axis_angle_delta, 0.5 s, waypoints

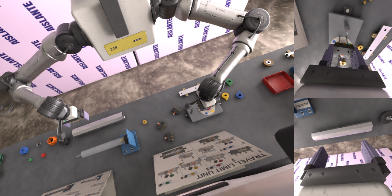R 316 -371 223, 0 0 -100, 0 -100 0, 94. L 418 276 112, 0 -1 -100, -100 0 0, 48. Base. Camera 659 24 851, -46 -3 -89, 28 94 -18

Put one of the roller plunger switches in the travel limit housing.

right position: 0.0 0.0 0.0
left position: 0.0 0.0 -1.5; gripper: 3.8
base: 0.0 0.0 0.0
